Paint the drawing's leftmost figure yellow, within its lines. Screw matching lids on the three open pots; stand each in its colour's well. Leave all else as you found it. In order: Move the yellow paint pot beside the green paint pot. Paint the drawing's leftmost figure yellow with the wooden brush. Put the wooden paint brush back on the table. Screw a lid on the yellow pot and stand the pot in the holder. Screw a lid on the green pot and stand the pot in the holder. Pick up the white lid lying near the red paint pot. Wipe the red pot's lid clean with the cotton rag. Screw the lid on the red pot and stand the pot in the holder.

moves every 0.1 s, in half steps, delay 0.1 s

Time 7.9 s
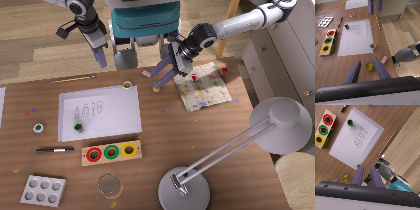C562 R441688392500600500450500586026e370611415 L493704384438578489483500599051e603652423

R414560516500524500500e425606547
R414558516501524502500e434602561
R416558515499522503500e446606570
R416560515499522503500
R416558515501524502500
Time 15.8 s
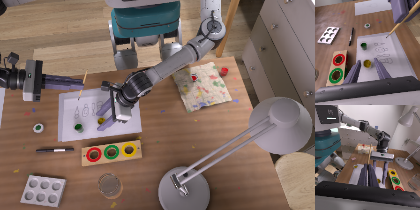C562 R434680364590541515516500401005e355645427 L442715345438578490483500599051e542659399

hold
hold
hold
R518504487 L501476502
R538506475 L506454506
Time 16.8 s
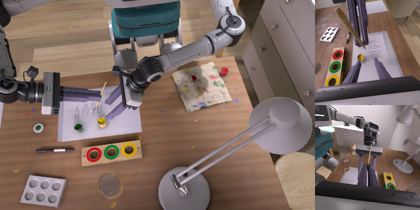C562 R453682352590541516517500401005e364645410 L454710357438578489483501599051e562655400

R541506471 L560526562
R521502485e517480481 L551520551e540506513
L539518537e545500517
R500500500 L520520521
L507526508
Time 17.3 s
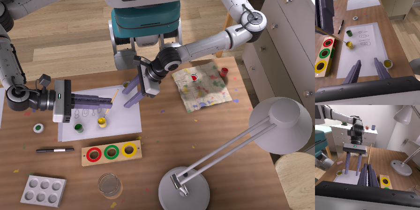C562 R459683348590541515516500401005e368643406 L466715369438578489483500599051e577657405

L498522501
L500516500
L500508500
hold
hold
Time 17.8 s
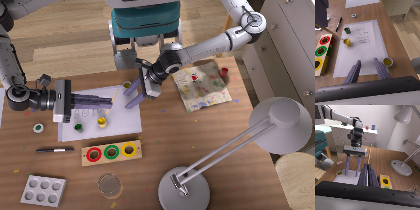C562 R459683348590541515516500401005e368643406 L466718370438578489484500599051e577659406

hold
R490522499
R479542496
R476546495
R482540497
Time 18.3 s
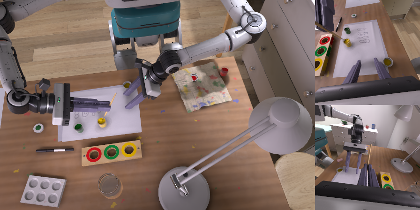C562 R455690347590540515516500401005e368646405 L466718370438578490484500599051e577659406

R492524498
R497508499
hold
R500496500
R507484500
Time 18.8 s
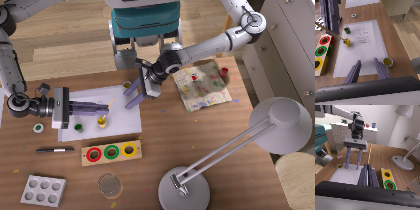C562 R454693347590541515516500401005e368647405 L466718370438578490484500599051e577659406

R515468502
R520456502
R517454506e499478503
R506470518
R494490529499500503500
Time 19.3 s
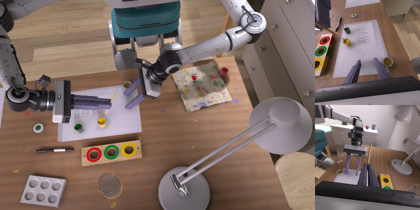C562 R458683349590541515516500401005e367643407 L466718370438578490484500599051e577659406

R492514542498500513500
R500532551495498524500
R502540555495498531500
R502544555496500533500
R500544554495500531500
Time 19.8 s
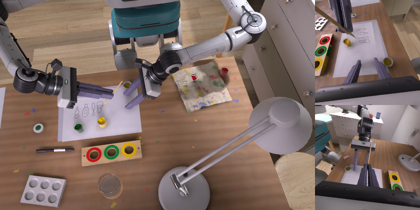C562 R458691363579560513516500401005e361641415 L466718370438578490484500599051e577659406

R499544552494500529500
R495540543497500518500
R491534531
R493526516
R499520505
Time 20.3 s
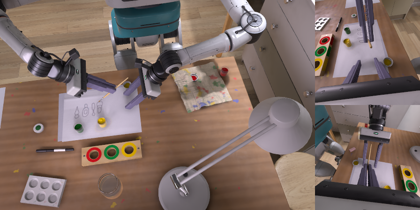C562 R456701373570570511516499401005e358641420 L466718370438578490484500599051e577659406

R499512498
R498506492
R500502481e510490485
R504500472
R506498466
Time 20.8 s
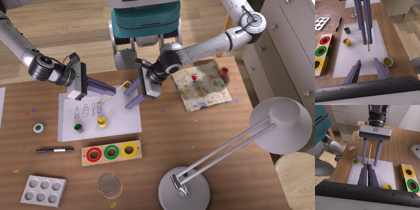C562 R456703369570570511516500401005e360640416 L466718370438578490484500599051e577659406

R506500466
R506500466
R505500469
R504500479
R502500492
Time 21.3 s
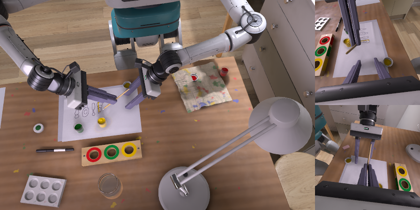C562 R458703361570570512517500401005e364640410 L466718370438578490484500599051e577659406

hold
R503500501
R502502503
R501502506
R499500517
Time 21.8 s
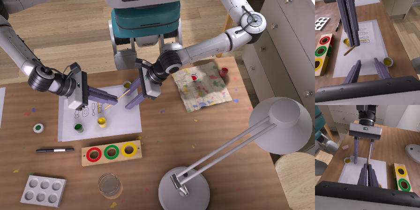C562 R458703362570570511516500401005e364640411 L466718370438578490484500599051e577659406

R496500528
R494500534
R494500534
R494500534
R495500531
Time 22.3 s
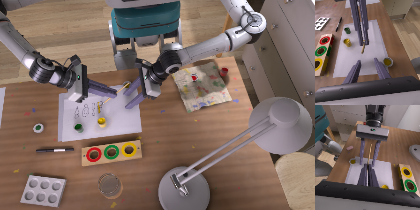C562 R457703370570571511516499401005e360641417 L466718370438578490484500599051e577659406

R498500520
R503500505501498502500
R506500487
R505500474
R502502480
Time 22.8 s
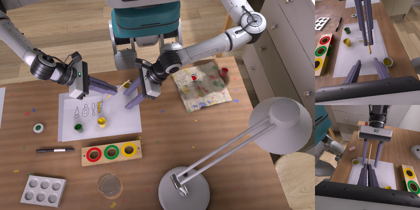C562 R458703370569571512517500401005e360641416 L466718370438578490484500599051e577659406

R502500492
hold
hold
hold
hold
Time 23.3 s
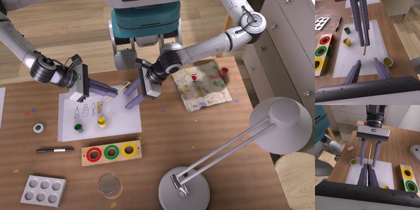C562 R458703369569571512517500401005e361641415 L466718370438578490484500599051e577659406

hold
hold
hold
R502502487
R504502472
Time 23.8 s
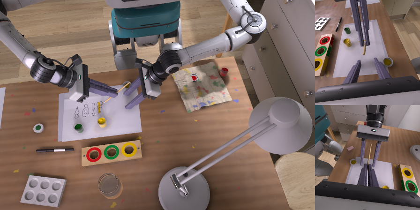C562 R458703368570571512517500401005e361641415 L466718370438578489484500599051e577659406

R506500466e516490476
R505500469
R503500477
hold
R500500500
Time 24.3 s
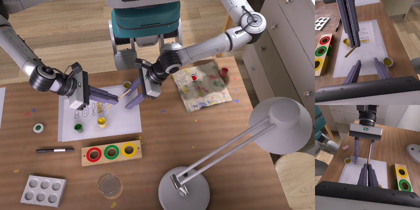C562 R459703362569571512517500401005e365639410 L466718370438578490484500599051e577659406

R501500506
R502500508
R501500506
R499492503
R500482500
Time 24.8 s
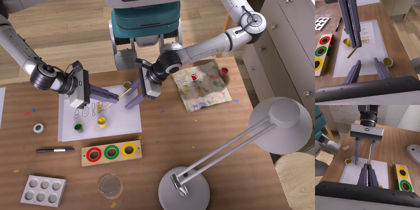C562 R459702363570571512517500401005e364639411 L466718370438578490484500599051e577659406

R502464496
R504448491501500497500
R502444473502500485500
R501448460505500474500
R500458453505500469500
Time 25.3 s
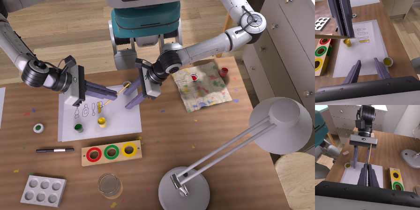C562 R460690358576563513517500401005e365639410 L466718370438578489484500599051e577659406

R499468456505500469500
R494478459507500468500
R492484463505502469500
R496492477502502480500e506510494
hold
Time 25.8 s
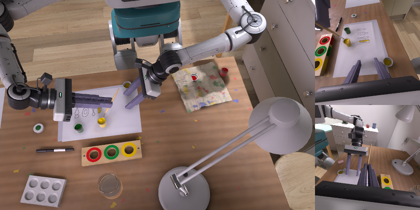C562 R458683348590540515516500401005e368644406 L466718370438578490484500599051e577659406

hold
hold
R489522497
R481542495
R479548496
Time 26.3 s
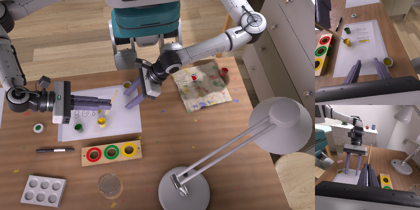C562 R457688347590540515516500401005e368645405 L466718370438578489484500599051e577659406

R483540499
R490522499
hold
hold
R502498499
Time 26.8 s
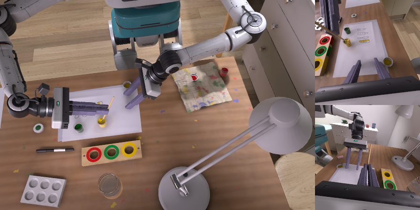C562 R454693347590540515516500401005e368647405 L466718370438578490484500599051e577658406

R507484500
R515468502
R518456503
R517456506
R505474516
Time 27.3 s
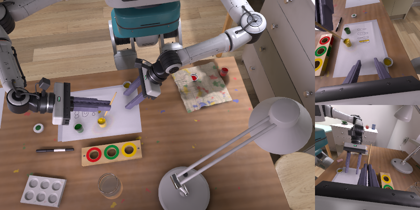C562 R458685348590541515516500401005e367645406 L466718370438578490484500599051e577658406

R493498527499500503500
R497518530498500513500
R507530528497498525500e494476510
R514536527495498531500
R513536525496500533500
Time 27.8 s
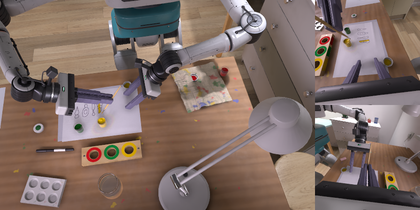C562 R459689356583555514517500401005e365641410 L466718370438578490484500599051e577659406

R511538526496500533500
R508538525494500529500
R499540526497500518500
R491538524499500505500
R492530514
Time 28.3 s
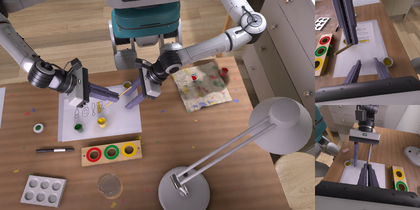C562 R460700363570571512517500401005e364639411 L466718370438578490484500599051e577659406

R500522507500500500500
R499514510
R497506518
R495500526
R493500532
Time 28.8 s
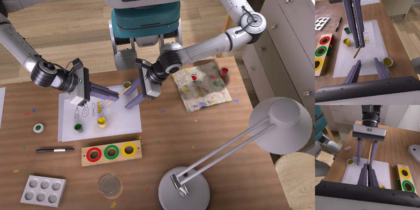C562 R459703367570571511516500401005e362640414 L466718370438578490484500599051e577659406

R494500534
R496500533
R500500519
R503500505
R506500487
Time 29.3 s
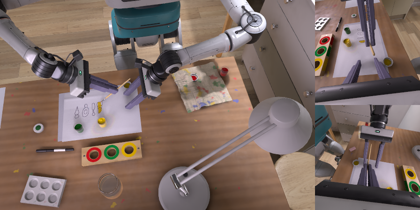C562 R458703373570571511516500401005e359641418 L466718370438578490484500599051e577659406

R505500474
R505502469
R504500472e512490481
R501500478
R499500487
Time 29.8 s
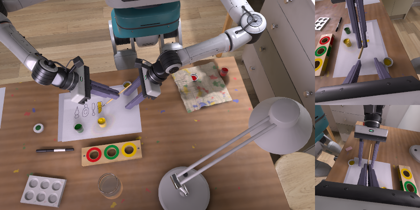C562 R459703366570571512517500401005e362639413 L466718370438578490484500599051e577658406

R500500500
R503500512
R501500518
R499500522
R498500527
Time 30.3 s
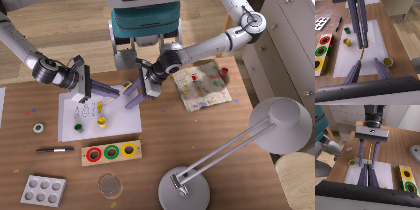C562 R459703370570571511516500401005e361640415 L466718370438578490484500599051e577659406

R496500528
R499500517
hold
R503502498
R505502492
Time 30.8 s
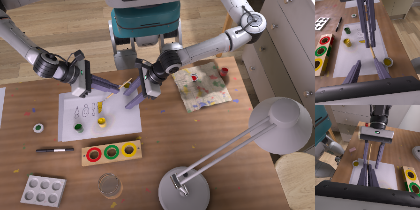C562 R459703373570571512517500401005e360640417 L466718370438578490484500599051e577659406

R503500486
R501500483
R500500488
R500500493
R500492496
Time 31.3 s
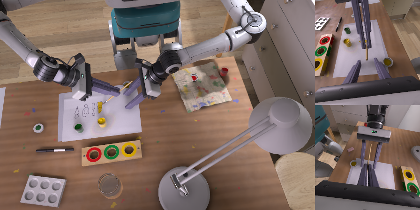C562 R460703370570571512517500401005e361640415 L466718370438578490484500599051e577658406

R497486495
R486490488
R474496480
R479500485
hold
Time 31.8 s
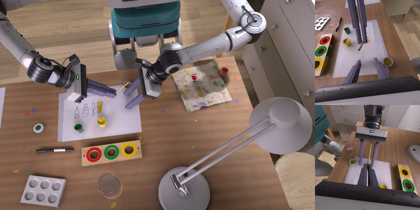C562 R456701367570571512517500401005e361640415 L466718370438578490484500599051e577658406

hold
hold
R502506499
R503512501
R500512504
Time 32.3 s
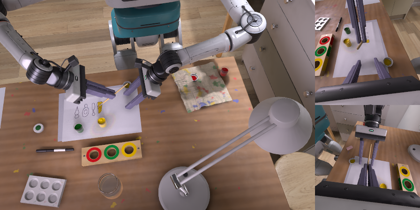C562 R456702367570571512516500401005e361640415 L466718370438578490484500599051e577658406

R498506508
R496502509
R496500512
R497500514
R497500514
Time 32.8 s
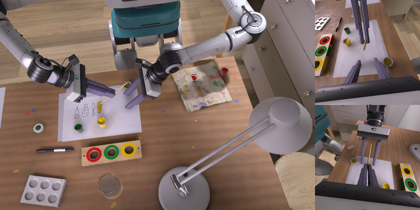C562 R455703370570571511516500401005e359641417 L466718370438578490484500599051e577659406

R498500513
R500500512
R502500508
R503500505
R503500501
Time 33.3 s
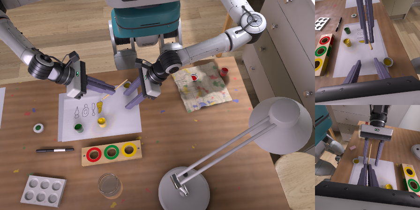C562 R456703373570571512517500401005e358641419 L466718370438578490484500599051e577659406

R501500495
R501502483
R504502472e513490478
R506500466
R506500466
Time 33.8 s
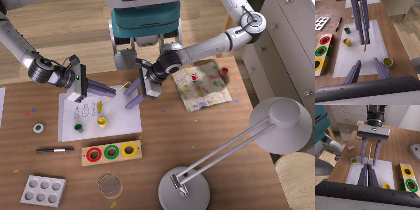C562 R457703367570571512517500401005e361640415 L466718370438578490484500599051e577658406

R505500469
R505500474
R503500482
R503500489
R501492495
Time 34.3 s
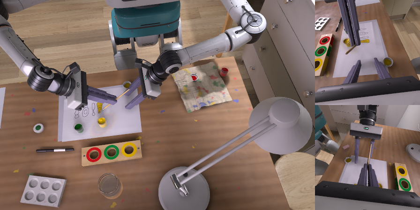C562 R458703361570571512517500401005e364640410 L466718370438578490484500599051e577658406

R499484498
R495468499
R487458498
R461460493
R433466489
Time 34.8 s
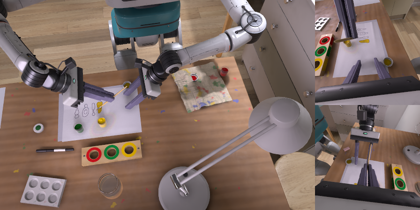C562 R454695360570571511516500401005e362638413 L466718370438578490484500599051e577658406

R421472489
R423478488e487496524
R437484489
R454488493
R475496497
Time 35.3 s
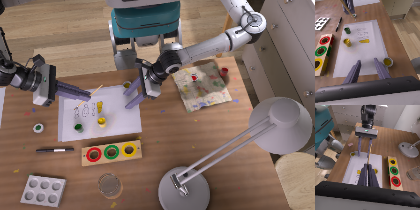C562 R435689357570571511516500401005e359638419 L466718370438578490484500599051e577659406

hold
hold
hold
R491496512 L501480509
R480494528501500502500 L501460521501500497500
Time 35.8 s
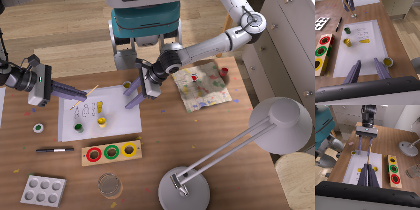C562 R433688358570571512517500401005e358639420 L466717370438578490483500599051e577658406

R469506546501504513500 L499462529502500485500
R464524557503508528500 L498484536506500471500
R459534560503510536500 L499496540507500465500
R457534561503510536500 L501496541506500464500
R460532561502510534500 L501496537505500465500
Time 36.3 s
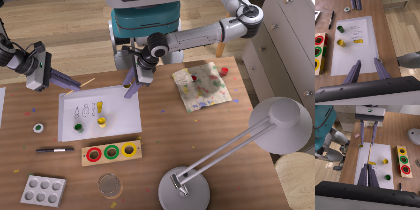C562 R423694373551586508509504400005e353643433 L466712380459591493483500599051e567645401

R460532561502510534500 L499498533505500465500
R459532560500510535500 L499498529507500465500
R459532560500510535500 L500498523507500465500
R460532559499512533500 L500498523505500465500
R463530555499512533500 L500498523504502467500
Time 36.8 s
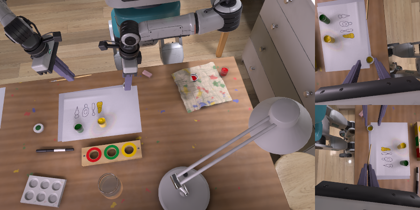C562 R412703389522598503496504400005e350648445 L466711388491600499483500599051e546636399

R468526547497512534500 L501498513504502479500
R478520537498518532500
R489510521502552520500
R496502505501588506500
R500500500500604500500e502504499
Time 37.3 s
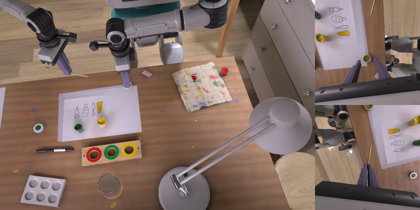C562 R407707397500600500456500410005e350648446 L466711389501600500484500599051e539634399

R500500500500608500500 L498500501
R500500500502610499500
R500500500500608500500
R500500500500608500500
R502500499500608500500
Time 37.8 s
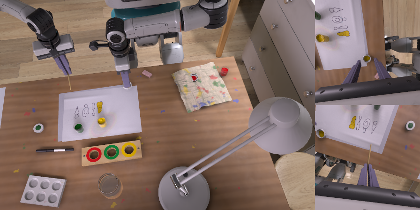C562 R407707397500600500400500491005e350648446 L466711390500600500484500599051e539635399

R500500500500608500500
R500500500500608500500e501506502 Le502500499
R500500500500608500500
R500500500500608500500
R501502502500608500500
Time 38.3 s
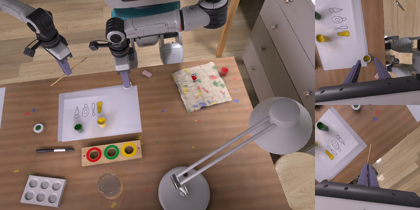C562 R407707397500600500440500580005e350648446 L466711390500600500484500599051e539635399

R500504500500602500500
R500528500500564500500
R500552500
R500552500
R500540500
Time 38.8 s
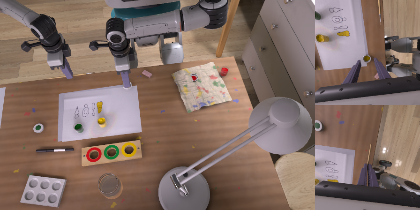C562 R407716397500600500485500599005e350648446 L466711390500600500484500599051e539635399

R500526500
R500516500
R500508500
hold
hold
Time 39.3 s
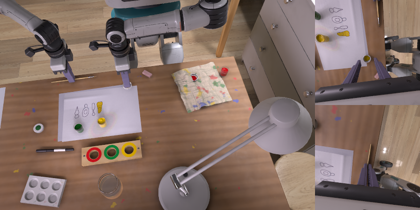C562 R407720397500600500485500599005e350648446 L466711390500600500484500599051e539635399

R500500500500500500521 L498522501
L496542500
L497540499
L500526500
L500518500
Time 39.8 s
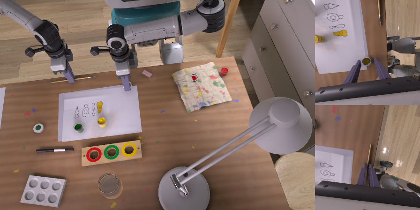C562 R407720397500600500485500599026e350648446 L465718390500600500484500599051e538638399

L500512500
L500506500
hold
hold
hold
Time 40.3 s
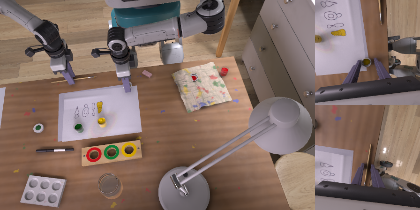C562 R407720397500600500485500599026e350648446 L465720390500600500484500599051e538639399

L500500500500500500474
hold
hold
hold
hold
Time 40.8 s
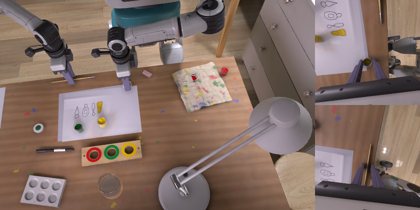C562 R407720397500600500485500599026e350648446 L465720390500600500484500599036e538639399

hold
hold
hold
R506472499500500500525 L502472499
R514446496499498498500 L507446496499500503500
